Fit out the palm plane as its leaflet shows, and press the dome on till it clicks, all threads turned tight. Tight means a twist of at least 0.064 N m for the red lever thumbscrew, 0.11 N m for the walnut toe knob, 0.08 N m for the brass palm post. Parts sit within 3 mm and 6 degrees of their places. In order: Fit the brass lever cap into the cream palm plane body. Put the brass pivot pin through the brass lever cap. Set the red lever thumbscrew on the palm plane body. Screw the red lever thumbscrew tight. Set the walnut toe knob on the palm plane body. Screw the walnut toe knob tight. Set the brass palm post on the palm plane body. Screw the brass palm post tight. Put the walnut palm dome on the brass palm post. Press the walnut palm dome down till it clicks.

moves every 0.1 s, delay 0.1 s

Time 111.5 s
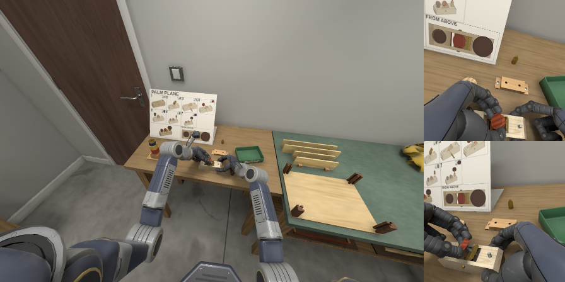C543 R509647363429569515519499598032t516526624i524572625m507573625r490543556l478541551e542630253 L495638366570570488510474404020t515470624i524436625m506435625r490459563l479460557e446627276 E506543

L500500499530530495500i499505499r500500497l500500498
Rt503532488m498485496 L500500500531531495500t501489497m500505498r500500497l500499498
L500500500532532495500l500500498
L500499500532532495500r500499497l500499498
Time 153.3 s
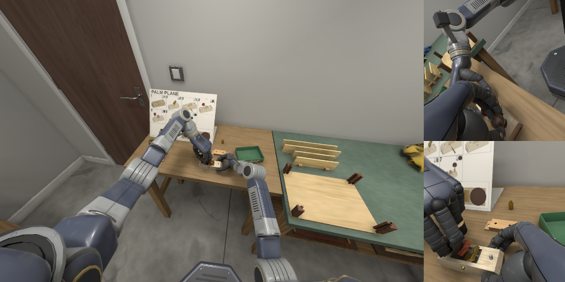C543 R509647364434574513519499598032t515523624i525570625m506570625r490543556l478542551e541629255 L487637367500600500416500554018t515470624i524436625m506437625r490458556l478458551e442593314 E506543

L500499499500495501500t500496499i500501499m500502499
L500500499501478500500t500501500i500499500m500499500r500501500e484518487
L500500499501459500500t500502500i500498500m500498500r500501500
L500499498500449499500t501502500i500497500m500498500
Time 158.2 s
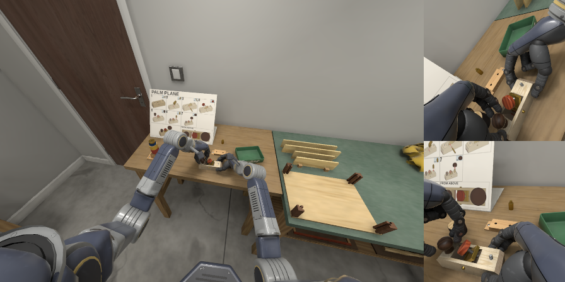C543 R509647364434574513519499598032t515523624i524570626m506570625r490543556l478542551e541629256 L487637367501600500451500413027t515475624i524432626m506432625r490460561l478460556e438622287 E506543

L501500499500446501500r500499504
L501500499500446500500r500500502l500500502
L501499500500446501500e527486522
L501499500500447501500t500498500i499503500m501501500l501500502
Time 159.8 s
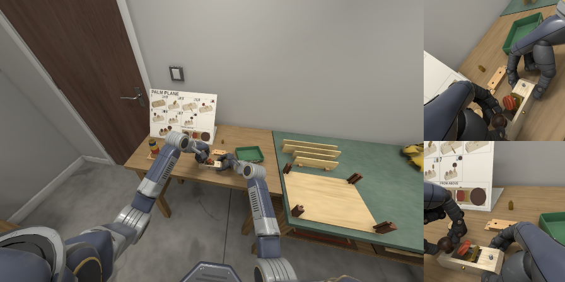C543 R509647364434574513519499598032t515523624i524570626m506570625r490543556l478542551e541629256 L487637367500600500418500443018t514470624i524436625m506436624r491459560l479460554e434617292 E506543

L500499499500554500500t502490498r499499497l500499498
L500499499500554500500
L501499498500554500500
L501500498500552500500t502490497i499507498r500499498l500499499
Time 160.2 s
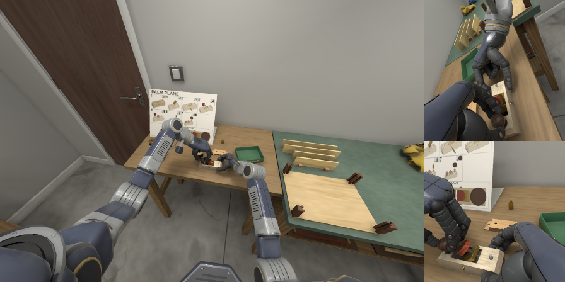C543 R508647364434574513519499598032t515523624i524570626m506570625r490543556l478542551e541629256 L487637368499600500401499511018t515469624i524436625m506436624r490459557l479459552e436602308 E506543

L500499498500538499500
L500498498500517499500
hold
Lt502490497i499505498m500502499r500499500
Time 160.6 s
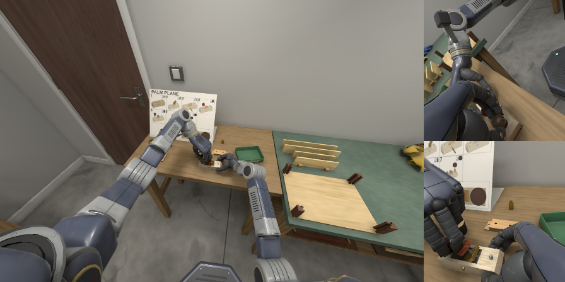C543 R508647364434574513519499598032t515523624i524570626m506570625r490543556l478542551e541629255 L487637367500600500416500554018t515470624i524437625m506436624r490458556l478458551e441593314 E506543

Lt502491498i499505499
L500500499t501496499i500502500m500501500
Lt500501500i500500501m500501500r500501500
L500500499500488500500t500502500i500499500m500499500
L500500499500470500500t500503500i500497500m500497500e480525482
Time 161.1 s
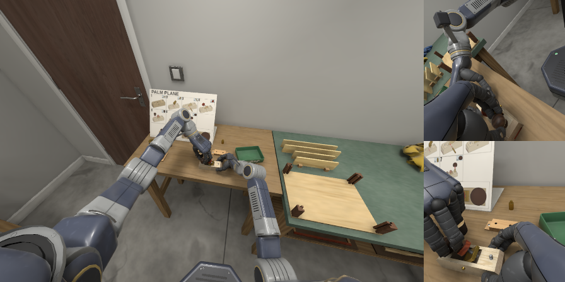C543 R508647364434574513519499598032t515523624i524570626m506570625r490543556l478542551e541629256 L487637367500600500414500551020t515471624i524436626m506436625r490458556l478458551e440595313 E506543

L500500499500460500500i500497499
L500500499500457500500
L500499499500457500500
L501499499500457500500i500499500r500500501l500501501
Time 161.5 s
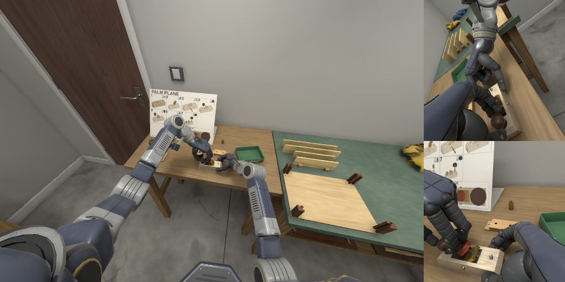C543 R509647364434574513519499598032t515523624i524570626m506570625r490543556l478542551e541629256 L487637367500600500400500494025t515473624i524433625m506433625r490458556l478458551e432609300 E506543

L501500499500457500500t500501500r500502503l500500503
L501500499500457499500t500500501m500499501r500501506l500502505
L501499499500468499500t500496501i500504501m500504501r500501509l501502507
Lt500496500i500504500
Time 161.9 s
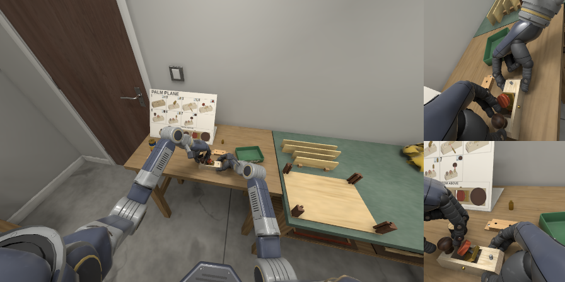C543 R508647364434574513519499598032t515523624i524570626m506570625r490543556l478542551e541629256 L487637367501600500424501435026t515474625i524432625m506432625r490460561l478460555e433618290 E506543

L501500499500509501500i500501500m500501500
L500500499500529501500i500502499m500502499r500500501
L500500499500540500500t500497499i500502500
L500499499500543500500t500496499m500504499r500500499
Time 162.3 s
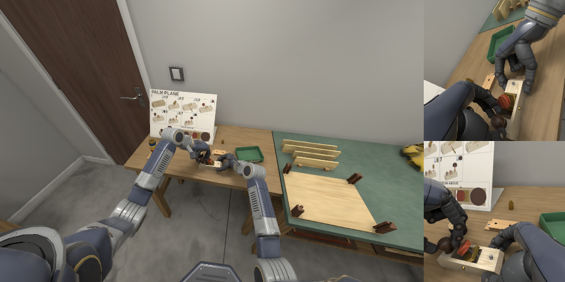C543 R508647364434574513519499598032t515523624i524570626m506570625r490543556l478542551e541629256 L487637367500600500411500454021t515471624i524435625m506435626r490460566l479461559e432614296 E506543

L500499498500543500500t500492498i499504499m500505498r500500497l500500498
L500499498500543500500t501488497i499506498m500507498
L501499499500543500500t501489497r500500497l501500497
L501499499500543500500i499504499r500500497
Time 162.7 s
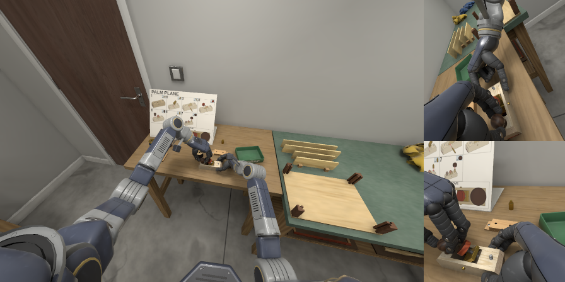C543 R508647364434574513519499598032t515523624i524570626m506570625r490543556l478542551e541629256 L487637367500600500402500519019t515470624i524437625m506436625r490460564l479461558e436600309 E506543

L500498499501532499500t501490497m500505498r500500497l501499498
L500498498501514499500t500493498i499502499m500504498r500500497l500500498
L500499498500503500500t499495499m500503499r500500497l500500498
Lr500499498l500500498
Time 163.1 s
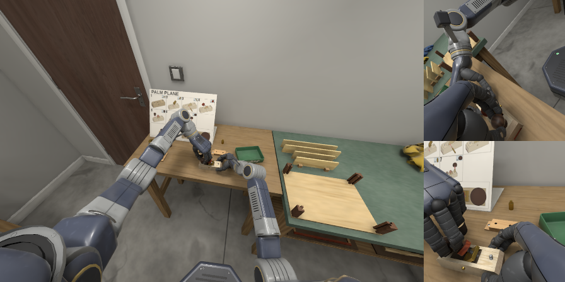C543 R508647364434574513519499598032t515523624i524570626m506570625r490543556l478542551e541629255 L487637367501600500415501553019t516471624i523436625m506436625r490460560l479460555e440593314 E506543

Lt499492498
Lt499493499i500502500
Lt500497499i500501500m500502499
Lt500501500i500499500m500500499r500501500l500500501
Lt500502500i500498500m500498500
L500500499500499500500t500503500i500497500m500497500
L500500499500486500500t500503500i500497500m500496500
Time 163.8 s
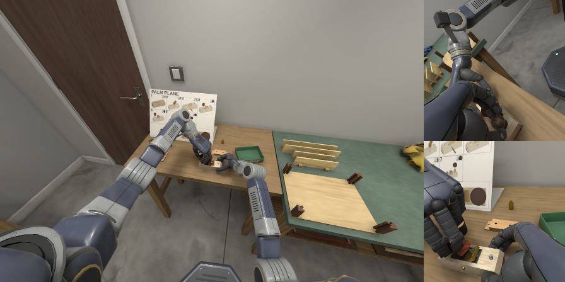C543 R508647364434574513519499598032t515523624i524570626m506570625r490543556l478542551e541629255 L487637367501600500415501553023t516473625i524435625m506435625r491460559l479460554e440593314 E506543

L500500499500465500500t500503500e477529478
L500500499500452500500
L501500498500447500500m500497501
L501500499500446500500
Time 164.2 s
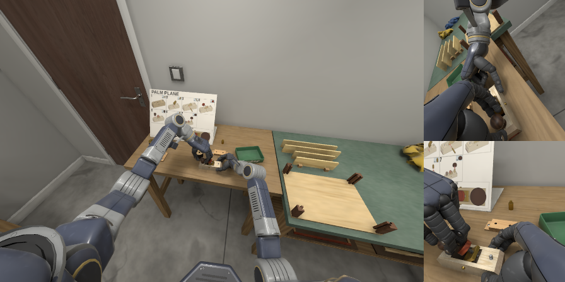C543 R509647364434574513519499598032t515523624i524570626m506570625r490543556l478542551e541629256 L487637367500600500400500501029t515476625i524432625m506432625r491460559l479460554e432608301 E506543

L501499499500447500500r500500502l500500502
L501499499500447499500i500499500l500500503
L501499499500447499500r499499504
L501500499500447500500r499499504
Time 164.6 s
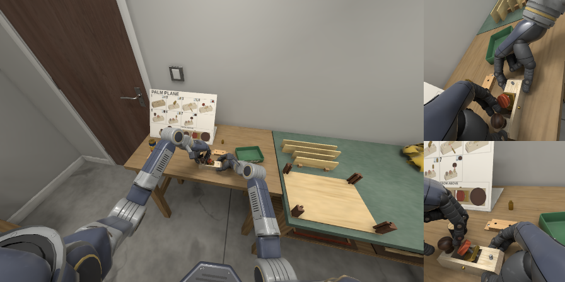C543 R509647364434574513519499598032t515523624i524570626m506570625r490543556l478542551e541629256 L487637367501600500431501427030t515476625i524432625m507430626r491460561l478460556e434620288 E506543

L501500499500446501500l500500502
L501500499499446501500r500500502
L501500499499446500500r500500502e523494515
L501500499500446501500l501500501
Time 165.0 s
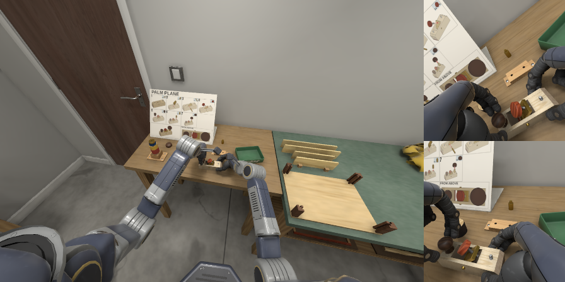C543 R508647364434574513519499598032t515523624i524570626m506570625r490543556l478542551e541629256 L487637367502600500506500400030t515476625i524431625m507430626r490460565l478460558e443621289 E506543

L500499500500446501500
L501499499500459501500t500494500i500504501m500506500l501501501
L501500499499481502500
L500500499499495502500i500505500m500506499
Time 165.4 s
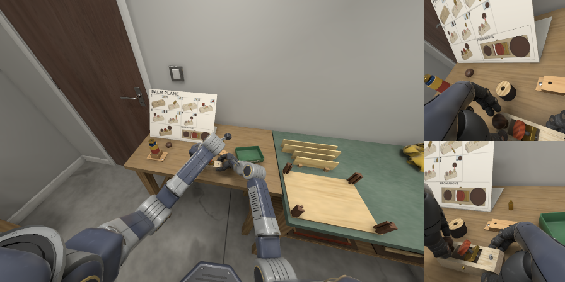C543 R508647364434574513519499598032t515523624i524570626m506570625r490543556l478542551e540629256 L487637367501600502567501426025t515473625i524433626m507433626r490460566l479461560e453616295 E506543

Lt500495499i500502499m500507499
Lt500500499
Lt500494498i499505499m500503499
L501500499500510500500t501484496i499510498m499506497r500500497l500500498
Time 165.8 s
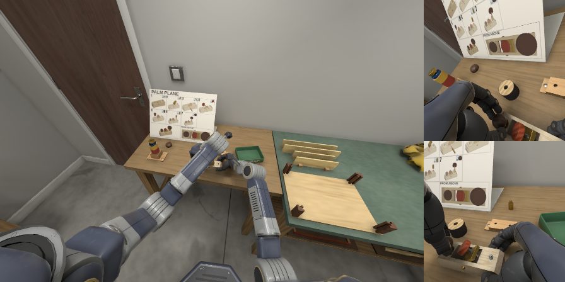C543 R508647364434574513519499598032t515523624i524570626m506570625r490543556l478542551e541629256 L487637367500600501568501427020t516472624i524435625m507438626r490460566l479461560e454616296 E506543

L501500499500527500500t501480494i499511497m499508496l501500497
L500500498500538500500r500500497
L500500498500542500500t500481493i498512496m500509495r500500497l501499497e473510484
L500500499500543500500t499480493i497514496m500510496r500500497
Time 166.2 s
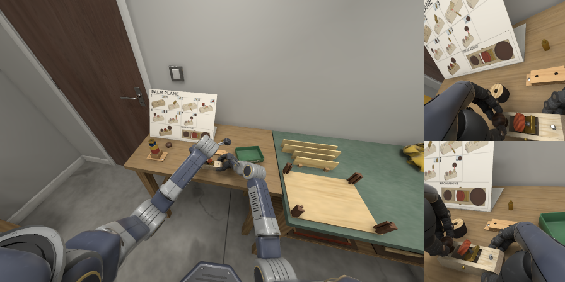C543 R509647364434574514519499598032t515523624i524570626m506570625r490543556l478542551e541629256 L487637367500600501516501401016t519468624i524435626m506439625r490460562l479461556e444620290 E506543

L501499499500543500500t498478492i497516495m500511495l500500498
L501499498500543500500t496476491i498517494r500500497l500500498
L502500498500544500500t494477491i498518494l500500498
L502500498500534500500t491477491r500499497l500499498
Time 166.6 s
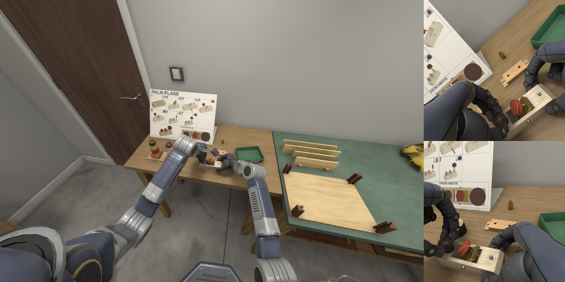C543 R509647364434574514519499598032t515523624i524570626m506570625r490543556l478542551e541629256 L487637368500600501460501408014t524466623i525434626m505441624r490460559l479460554e436621287 E506543

L502499498500517500500t489478491l500499498
Lt490478491i497520493m501506497r500499498
hold
Lt489478491m501505498r500499499l500499499
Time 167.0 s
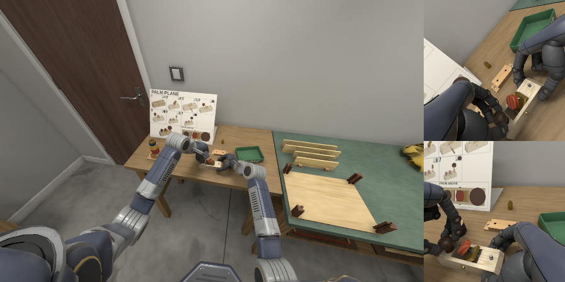C543 R509647364434574514520499598032t515523624i524570626m506570625r490543556l478542551e541629255 L487637368500600501448501415013t522466623i525434626m505442624r490459557l478459552e435620287 E506543

Lt494489497i498510497m500503499
Lt501500500i499500500m499500500r500500501l500500501
Lt501502500i499499500m500499500r500501501l500501501
Lt501502500i500498500m500497500
Rt501518496i499490498m500492498 L503501497t500503500i500497500m501496500
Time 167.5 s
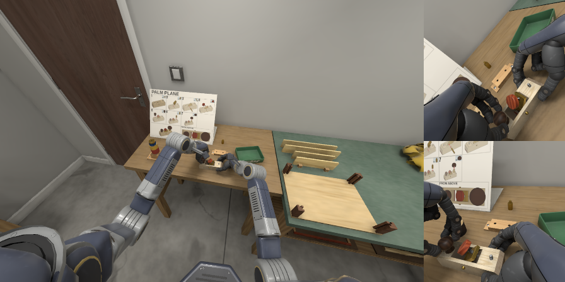C543 R509647364434574514519499598032t515523624i524570626m506570625r490543556l478542551e541629256 L487637368500600501447501415017t523469624i524431627m504442624r490459557l478459552e435620287 E506543

Rt501500500i500499500m500499500 Lt498505500i500496499m501491500r500500502l501500501
Rt500499500i500502500m500501500 L502499498t495506500i500498499m501491501r500500504l500500503
Rt500498500i500503500m500503500 L501497499t494504500i499501499m502491501l500501503
Rt500497500i500504500m500504500 L500491499m501495501
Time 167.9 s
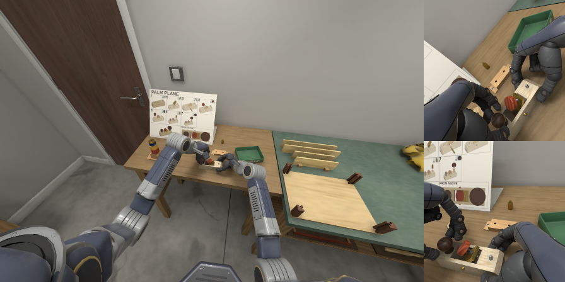C543 R509647364434574513519500598037t515520624i524572626m506572625r490543556l478542551e541629256 L487637367500600501447501415030t518475624i524429625m506430625r490459561l478460555e435620288 E506543

Rt500493500i500507500m500508500r500499502l500499501 L500485499t497501501m501500501r500500502l501502503
R501498499t500491500i500509500m500508500r501496503l501497503 L500477499m500502500
R503496498t500494500r500499505l501498505 L500469499r500500502l501501503
R507491498i500503500r500499504 L500464499r500500502e496484520
